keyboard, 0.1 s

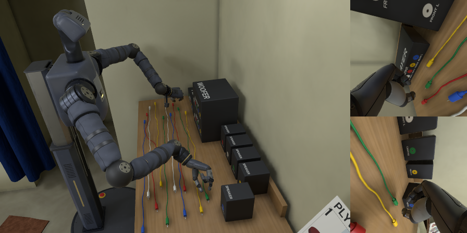R 68 862 785, 13 71 -70, 99 -3 16, 10, tips 15 29 124, 15 64 125, 6 44 74, -10 40 66, -22 39 59. L -47 834 1546, -8 76 64, -99 2 -16, 10, tips 15 -29 124, 15 -64 125, 6 -44 74, -10 -40 66, -22 -39 59. Base. Camera 915, -4 53 85, 100 7 0

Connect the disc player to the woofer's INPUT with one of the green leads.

R> d1 f3 L> d1 f10 w1 i1
